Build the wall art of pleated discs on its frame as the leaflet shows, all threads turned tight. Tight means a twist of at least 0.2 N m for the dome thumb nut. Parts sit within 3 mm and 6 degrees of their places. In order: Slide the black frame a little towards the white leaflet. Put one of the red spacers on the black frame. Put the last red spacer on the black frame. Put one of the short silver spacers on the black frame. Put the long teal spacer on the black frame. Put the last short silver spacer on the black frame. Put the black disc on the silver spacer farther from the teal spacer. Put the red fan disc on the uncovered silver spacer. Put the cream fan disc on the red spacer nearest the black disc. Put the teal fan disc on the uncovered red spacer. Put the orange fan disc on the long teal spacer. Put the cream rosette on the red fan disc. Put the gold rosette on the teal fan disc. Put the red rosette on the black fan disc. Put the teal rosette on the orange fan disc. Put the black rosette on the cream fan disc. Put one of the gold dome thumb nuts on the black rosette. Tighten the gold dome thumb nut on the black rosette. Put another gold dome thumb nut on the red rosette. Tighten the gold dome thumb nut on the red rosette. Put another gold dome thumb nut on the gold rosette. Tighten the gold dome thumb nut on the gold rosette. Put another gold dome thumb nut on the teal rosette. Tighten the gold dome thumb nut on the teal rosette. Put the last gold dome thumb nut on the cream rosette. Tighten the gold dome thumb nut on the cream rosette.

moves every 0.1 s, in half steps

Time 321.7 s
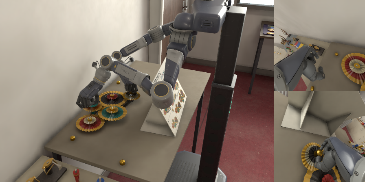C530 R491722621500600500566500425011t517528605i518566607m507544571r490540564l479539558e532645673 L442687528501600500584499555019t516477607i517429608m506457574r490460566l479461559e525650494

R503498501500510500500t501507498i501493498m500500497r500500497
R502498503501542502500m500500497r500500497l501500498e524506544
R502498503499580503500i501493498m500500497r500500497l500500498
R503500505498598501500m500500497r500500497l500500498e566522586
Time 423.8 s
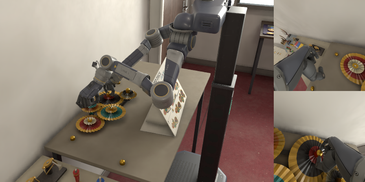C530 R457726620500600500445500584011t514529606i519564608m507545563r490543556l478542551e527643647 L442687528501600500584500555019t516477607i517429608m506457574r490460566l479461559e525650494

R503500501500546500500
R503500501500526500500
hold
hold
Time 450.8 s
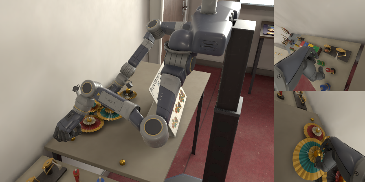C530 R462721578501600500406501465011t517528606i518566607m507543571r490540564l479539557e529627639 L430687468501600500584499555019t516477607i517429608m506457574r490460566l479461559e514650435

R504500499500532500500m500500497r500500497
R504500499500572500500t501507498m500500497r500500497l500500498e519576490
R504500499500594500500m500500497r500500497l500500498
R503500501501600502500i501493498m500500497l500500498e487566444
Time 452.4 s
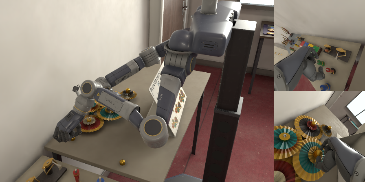C530 R464721577501600500536500593012t516528606i518565607m507545563r490543556l478542551e517648589 L430687468501600500584499555019t516477607i517429608m506457574r490460566l479461559e513650435

R504498502
hold
hold
hold
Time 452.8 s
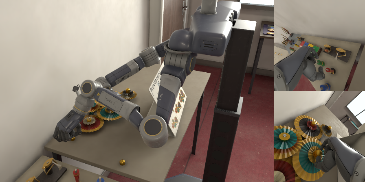C530 R464721577501600500536500593012t517528606i518565607m507545563r490543556l478542551e517648590 L430687468501600500584499555019t516477607i517429608m506457574r490460566l479461559e513650435

R503498501
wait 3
R504498502i501494497
R502500503500498500500t501503499i501497499
R502502506500490500500t500499500i500500501
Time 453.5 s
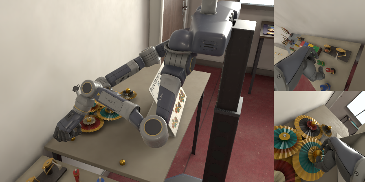C530 R464721577501600500536500593012t517528606i518565607m507545563r490543556l478542551e517648590 L430687468501600500584499555019t516477607i517429608m506457574r490460566l479461559e513650435

R500500507499458503500t500498500i500502500
R500500507498424501500t500497500i500503500
R504502507500406500500t499496500i499504499e522514588
R505500504500402500500e524504592
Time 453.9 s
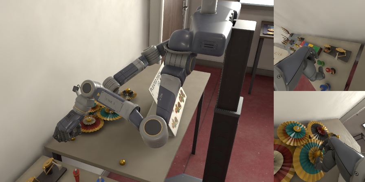C530 R463721578500600500487500599017t517525607i517568608m507545563r490543556l478542551e521651604 L430687468501600500584499555019t516477607i517429608m506457574r490460566l479461559e513650435

R504500502500400500500t499498500
R501500502500398500500i500501500m500500501e532488592
R501500502500398500500m500499505r500500503l500500503
R501498502498398501500m500498507r500498506l501498505e535468585
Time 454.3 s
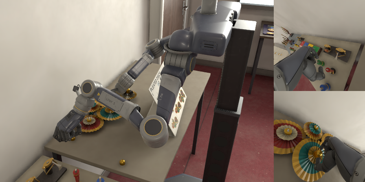C530 R463721578501600500428500569020t516523607i517570607m507545564r490543556l478542551e528649624 L430687468501600500584499555019t516477607i517429608m506457574r490460566l479461559e513651435

R500498500498400501500t501500500m500499508r500496505l501498506
R500498500500400500500r500498505e521448565
R500500500499404498500m500500504r500498503
R500498500497412499500r500500502l500500502e488420529
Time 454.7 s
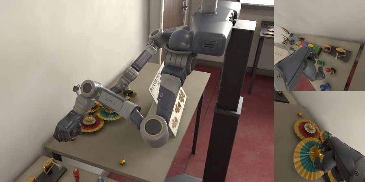C530 R463722578501600501400501499019t517523607i517570607m507544572r490540563l479540557e533638638 L430687468501600500584499555019t516477607i517429608m506457574r490460566l479461559e513651435

R497496502497434502500r500500502
R495494503498468501500
Rl500499501
hold
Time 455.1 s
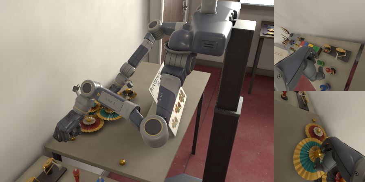C530 R462721578501600500408501461019t517523607i517571607m507543574r490540566l478540559e529628639 L430687468501600500584499555019t516477607i517429608m506457574r490460566l479461559e514650435

hold
Rl501500500
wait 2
R500500500
hold
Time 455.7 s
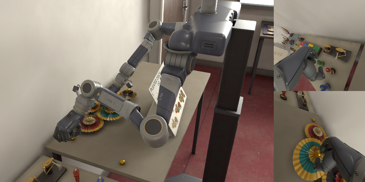C530 R462721578501600500408501461019t517523607i517571607m507543574r490540566l479539560e529628639 L430687468501600500584499555019t516477607i517429608m506457574r490460566l479461559e514650435

hold
R504498499t500504500i500497500
R504496499498504501500t500512500i501489501
R504496499498506501500t500502499i500498499
R504498502501506502500t500498500i500498500
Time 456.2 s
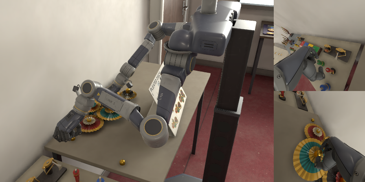C530 R462721578500600499407500463012t517528607i517566609m507543574r490540566l479539560e530629640 L430687468501600500584499555019t516477607i517429608m506457574r490460566l479461559e514650435

R503500501501506502500t501499498i501497498
R503500501500512500500t500503498i501493498m500500497r500501498l500500498
R506500501501542497500t500507498i501492497r500500497e512544492
R506500501502578499500i501493497m500500497r500500497l501500497e515572478
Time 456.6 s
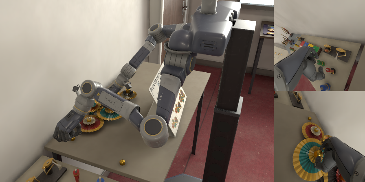C530 R462721578501600500402501479012t517527605i518565607m507543572r490541564l479539558e532635639 L430687468501600500584499555019t516477607i517429608m506457574r490460566l479461559e514650435

R506498501501596502500t501506498i501491497m500500497r500500497e500574457
R506498501501600502500m500500497r500500497l501501497
R506500501500602500500t501506498m500500497r500500497e472546425
R506500501500602500500m500500497r500500497l500500498
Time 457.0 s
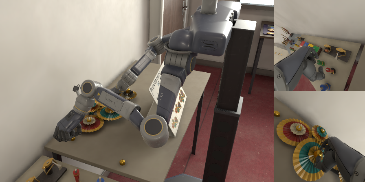C530 R463721578501600499414501550011t517528606i517564608m507543568r490540560l479540555e530648627 L430687468501600500584500555019t516477607i517429608m506457574r490460566l479461559e514650435

R504500499501602502500m500500497r500501497l500500498e464524409
R504500499502602499500
R504500499502600499500m500500497r500501498l500501498
R504502499500600500500e468494404
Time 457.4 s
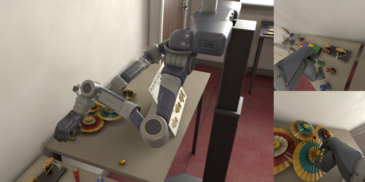C530 R463721578500600500464500593011t517528606i517564608m507543565r490541558l479540553e523653607 L430687468501600500584500555019t516477607i517429608m506457574r490460566l479461559e513650435

R503502501500596500500
R503500501500590500500m500502499r499501499l500501499
R503500501500560500500
R504502502500522500500
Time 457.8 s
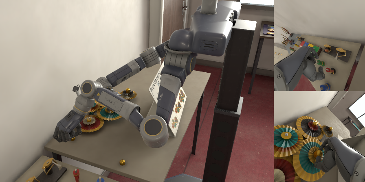C530 R463721577501600500535500594012t517528606i517564608m507545563r490542556l478542551e518649590 L430687468501600500584499555019t516477607i517429608m506457574r490460566l479461559e513650435

hold
R504500502500500500500
hold
hold
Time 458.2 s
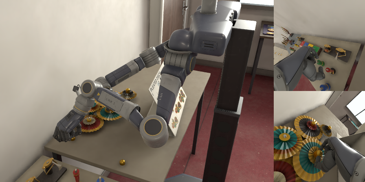C530 R463721577501600500537500593012t517528606i517564608m507545563r490542556l478542551e518649589 L430687468501600500584499555019t516477607i517429608m506457574r490460566l479461559e513650435

R504500502500496500500t500505498i501493496r500501500
R504500502500488500500t500502499i500497499
R503500505498456501500t500499500i500501500r500499500
R502500506498424501500t499498500i500502500r500499500e518520579
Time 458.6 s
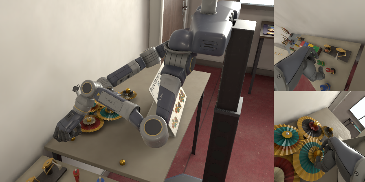C530 R463721577501600500522500598013t518528606i517565608m507545563r490542556l478542551e519651594 L430687468501600500584499555019t516477607i517429608m506457574r490460566l479461559e514650435

R502500506500406500500t499496501i500503500
R503500505500400500500t499495501i500504500e527508592
R502500503498398501500t499496501i499504500m500499504r500500503l500499503
R501500502498398501500t499499499m500498507r500499503e533488593
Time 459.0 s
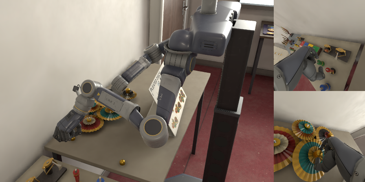C530 R463721578501600500451501587020t517522608i517569608m507545564r490541557l478541552e525653614 L430687468501600500584499555019t516477607i517429608m506457574r490460566l479461559e513650435

R500498500499398503500t500501499m500498507r500499507l501497504
R498498501501398502500t500501499m500500506l501499504e535468585
R498500501500398500500i500500499m500500505l501499504
R498498501497400499500r500500502e522448567
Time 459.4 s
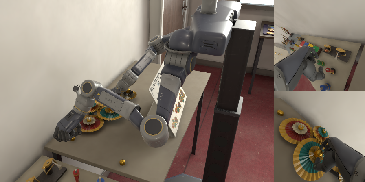C530 R463722578501600501404500527019t517523606i517571608m507544572r490540564l479539557e532646632 L430687468501600500584499555019t516477607i517429608m506457574r490460566l479461559e514650435

R500498500497406499500r500500502l500500502
R500498500498414501500r500500502e487422530
R498496501498432501500l500500501
R497496502498466501500m499500501
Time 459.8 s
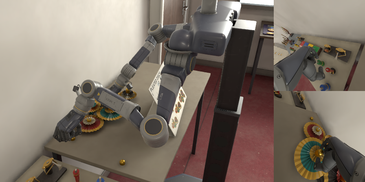C530 R463722578501600501405501468019t517523606i517571607m507543574r490540566l478539559e531631640 L430687468501600500584499555019t516477607i517429608m506457574r490460566l479461559e514650435

hold
hold
R501496502
hold
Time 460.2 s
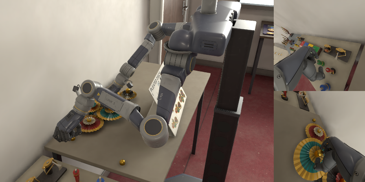C530 R462722578501600500408501460019t517523606i517571607m506543574r490540566l478539559e530629640 L430687468501600500584499555019t516477607i517429608m506457574r490460566l479461559e514650435

hold
R500498500t501507500i501494500
R499498498500504500500t501508500i501496500
R500498500501506502500t500503499i500498499m500500499r500500499l501500499
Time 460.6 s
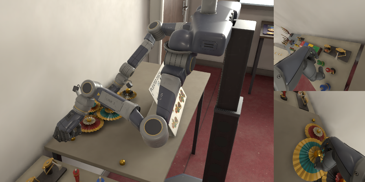C530 R462721578501600500408501462013t517527607i518567607m506543574r490540566l478539559e530629639 L430687468501600500584499555019t516477607i517429608m506457574r490460566l479461559e514650435

R503498501501506502500t500504498i500497498m501500497r500500497l501500497
R502498499498506501500t500506497i500495498
R502498499500512500500m500500497r500500497l501500497
R504500499500542500500t501508498i501494499m500500497r500500497l501500498e514546493
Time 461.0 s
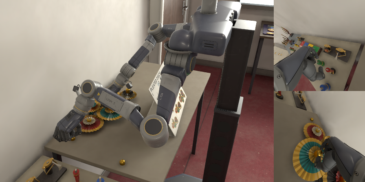C530 R462721578500600500406500466012t517528606i518565606m507543572r490540563l479539557e531633640 L430687468501600500584499555019t516477607i517429608m506457574r490460566l479461559e514650435

R504498499500578500500m500500497l501501498
R503498501500596500500m500500497r500500497l500500498e500574457
R503500501500602500500t502508497i501494498m500500497l500500498
R502500499500602500500m500500497r500501497l500500498e469544424
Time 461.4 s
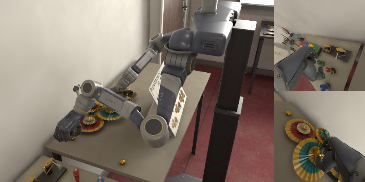C530 R463721578501600500405501532011t516528607i518564607m506543567r490540560l479539554e532647632 L430687468501600500584500555019t516477607i517429608m506457574r490460566l479461559e513651435

R502500499501602502500m500500497l500501498
R502500499503602501500e462522406
R503500501502602499500m500501498r500501498l500501499
R502500499500602500500
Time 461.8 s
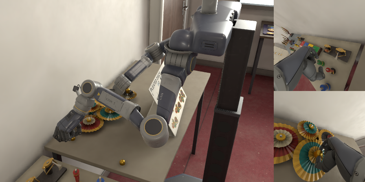C530 R463721578500600500454500589011t516528607i518565607m506544564r490541557l479540552e525653613 L430687468501600500584500555019t516477607i517429608m506457574r490460566l479461559e513650435

R502500499500602500500e467492402
R502500499500596500500m500501499r499501499l500501499
R500500500500590500500
R503500501500562500500
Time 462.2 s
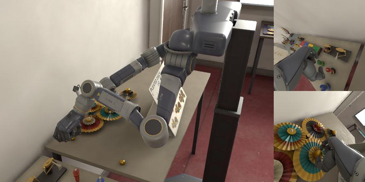C530 R463721577500600500516500599012t516528607i518565607m506545563r490542556l478541551e519650593 L430687468501600500584499555019t516477607i517429608m506457574r490460566l479461559e513650435

R503500501500526500500
hold
hold
Ri501494498r500501500
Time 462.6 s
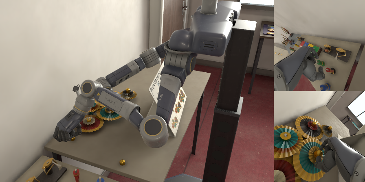C530 R463721577500600500535500594012t516528606i518565607m506545563r490542556l478542551e518649589 L430687468501600500584500555019t516477607i517429608m506457574r490460566l479461559e513650435

R502500503500490500500t501503499i500497499
R501500504500458500500t500499500i500501500r500499500
R502500506500426500500t500498500i500502500r500499500e518518574
R502500506500408500500t499496501i500503500
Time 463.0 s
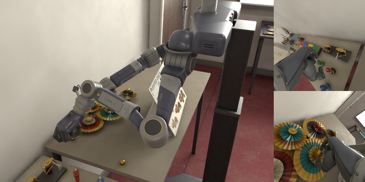C530 R463721577500600500514500599013t517528607i517566607m506545563r490542556l478542551e520652598 L430687468501600500584499555019t516477607i517429608m506457574r490460566l479461559e513650435

R503500505499402498500t499496501i500504500
R504498502499398498500t499497500i500503500e531500594
R503498501498398501500t499498499
R501498502498400501500t500500499m500499503r500499502l500499502e534480592
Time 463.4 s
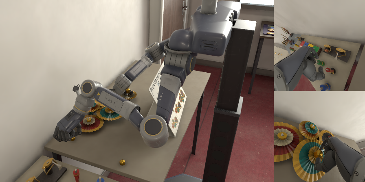C530 R463721578500600500434500575020t516523607i518570607m506545563r490542556l478542551e527653619 L430687468501600500584499555019t516477607i517429608m506457574r490460566l479461559e513650435

R501498502500400500500m500498507r500499503l501498505
R499498503500400500500t501500500i499500500m500498507r500499507l500499504e530460578
R500500500498400501500t501500500m500500507r500499506l500499502
R500498500498406501500m500500505l501498503e510440551
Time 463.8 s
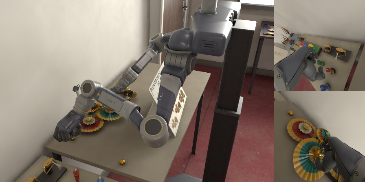C530 R463722578501600501400501509019t516523607i517570607m506543571r490540562l478540555e534645636 L430687468501600500584499555019t516477607i517429608m506457574r490460566l479461559e513650435

R500498500497416499500i500501500r500500502
R497496502497434499500r500500502l501499503
R494494502498466501500r500500502
hold
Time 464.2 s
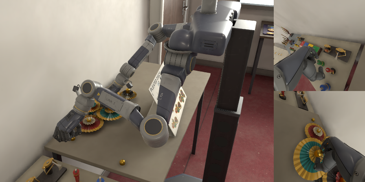C530 R462722578501600500408501462019t517523607i517571607m506543574r490540565l479538558e531632640 L430687468501600500584499555019t516477607i517429608m506457574r490460566l479461559e514650435

Rl500501501
hold
Rt501507500i501494501l500501501
R502498503500504500500t501508500i501495500
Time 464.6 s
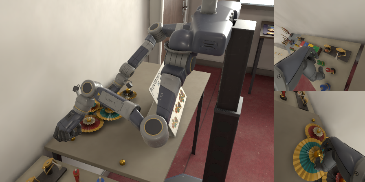C530 R462721578501600500408501462015t517526607i517568608m506543574r490540566l479539559e531631640 L430687468501600500584499555019t516477607i517429608m506457574r490460566l479461559e514650435

Rt500503499i500498499r500500499
R501498502500504500500t500504498i500497498m500500497r500500497l500500497e499502498
R500498500501506502500t500506497i501495497l501500497e499504498
R502498499501506502500m500500497r500500497
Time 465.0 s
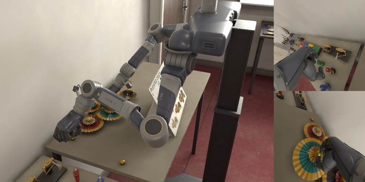C530 R462721578500600501406501466011t517528606i518565606m506543571r490540563l479539557e532632640 L430687468501600500584499555019t516477607i517429608m506457574r490460566l479461559e514650435

R503500498500520500500t501508497i501494498m500500497r500500497l501501498
R504500499499554498500m500500497l501501498e517558486
R503498501500584500500m500500497r500500497l500500498e510572467
R503498501501598502500m500500497l500500498
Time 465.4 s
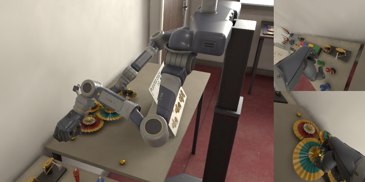C530 R462721578501600500401501510011t517528606i518565606m506543567r490540560l479540554e534643637 L430687468501600500584500555019t516477607i517429608m506457574r490460566l479461559e514650435

R503498501501602502500m500500497r500501497l500500498e478556431
R503500501500604500500m500500497l500501498
R502500499501604502500e461526411
R503500501503602501500m500501498r500501498l500501499
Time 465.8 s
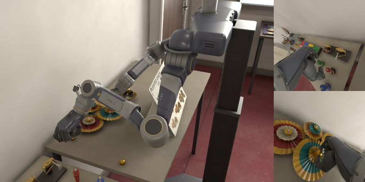C530 R463721578500600499429501570011t516528606i518565607m506543564r490541558l479541552e528653621 L430687468501600500584500555019t516477607i517429608m506457574r490460566l479461559e513650435

R501500502502602499500
R501500502500602500500e464498402
R503500501500600500500m500501499r499502499l500501499
R501500502502594499500
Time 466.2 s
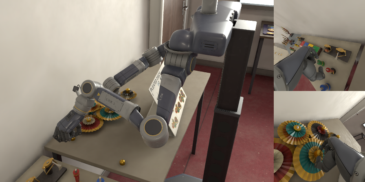C530 R463721577500600500497500600011t516528606i518565607m506544563r490542556l478541551e521653600 L430687468501600500584500555019t516477607i517429608m506457574r490460566l479461559e513650435

R501500502502584499500
R504500502500554500500
hold
hold
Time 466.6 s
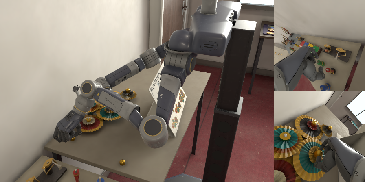C530 R463721577500600500536500593012t516529606i518565607m506545562r490543556l478542551e518649588 L430687468501600500584499555019t516477607i517429608m506457574r490460566l479461559e513650435

hold
Rt502506498i501495499
R503500505500492500500t500502499i500498499
R502500506500460500500t500499500i500501500e509512542
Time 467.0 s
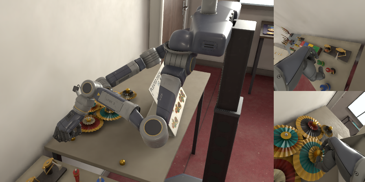C530 R463721577500600500534500594012t517528606i518565607m506545562r490543556l478542551e518650589 L430687468501600500584499555019t516477607i517429608m506457574r490460566l479461559e513650435

R503500508500426500500t500498500i500502500
R503500508500408500500t499496500i499503500
R503500505500402500500i500503500e530512593
R502498503500398500500t499498500i500502500
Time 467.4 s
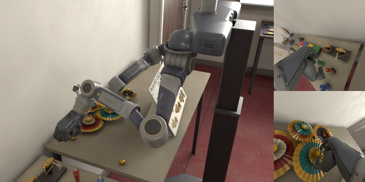C530 R462721578500600500462500593018t516524606i517569607m506545562r490543556l478542551e524654607 L430687468501600500584499555019t516477607i517429608m506457574r490460566l479461559e513650435

R504498502500396500500e535492597
R503500501500398500500
R501500502498398501500t500499500m500499504r500499502l500499501e537474588
R500498500498398501500i499501501m500499506r500498506l501498505
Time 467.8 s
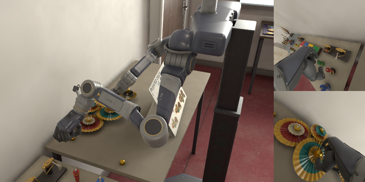C530 R462722578500600500408500538019t516523606i517569607m506544565r490542557l478541552e531651627 L430687468501600500584499555019t516477607i517429608m506457574r490460566l479461559e513650435

R501498502500398500500m500500506r500499504l500499503e525452570
R500498500500406500500t501500500m500500506r501497504l501498505
R500498500497416499500m500500505r501498504l501499504e490428535
R498498501497430499500m500499505
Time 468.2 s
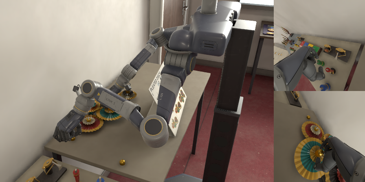C530 R463722578501600501403501477019t517523606i517570608m506544571r490539562l479539557e534639639 L430687468501600500584499555019t516477607i517429608m506457574r490460566l479461559e514651435

R495494503498462501500r500500502
Rr499500502l500500502
Rl500500501
Rr500501501
Rt501506500i501494500r500501501
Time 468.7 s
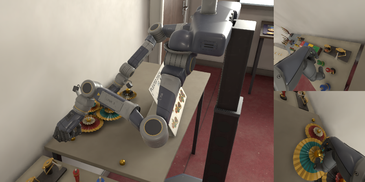C530 R462721578500600500408501461019t517523606i517570608m506543574r490539565l479539559e532632640 L430687468501600500584499555019t516477607i517429608m506457574r490460566l479461559e514651435

R501498502500504500500t500508500i500496500
R500498500500506500500t500503499i501497499m500500499r500500499l500500499
Rt500504498i501496497m500500497r500500497l500500497
R503498501500504500500t501506497i501494497l501500497
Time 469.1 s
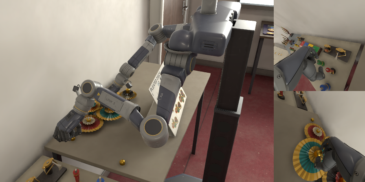C530 R462721578501600500407501464013t517527606i518566607m506543573r490540565l478539558e532633640 L430687468501600500584499555019t516477607i517429608m506457574r490460566l479461559e513651435

R503498501500506500500m500500497r500500497
R502498499500518500500t501507498i501494498m500500497r500500497l501501498
R504500499500550500500i501493498m500500497l500500498e516554487
R504500499500582500500t501508497m500500497r500500497l500500498
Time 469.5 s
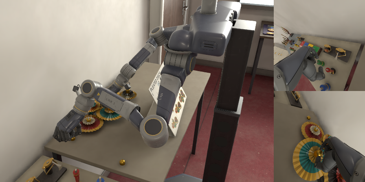C530 R462721578501600500403501475011t517528606i518565607m506543570r490540561l479540555e534639639 L430687468501600500584499555019t516477607i517429608m506457574r490460566l479461559e513650435

R504500499501598502500m500500497l500500498e496570447
R503500501501602502500m500500497r500501497l500501498
R503500501501602502500m500500497l500501498e466540419
R503500501502602499500
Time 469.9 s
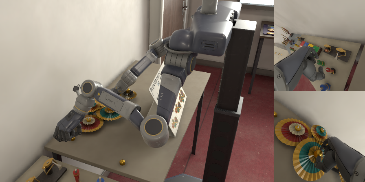C530 R462721578500600499411501545011t516528606i518565607m506543566r490540558l479540553e531652626 L430687468501600500584500555019t516477607i517429608m506457574r490460566l479461559e513651435

R502500499502602499500m500501498r500501499l500501498e459516405
R503500501502602499500
R501500502503602501500
R501500502502600499500m500501499r499501499e466484401
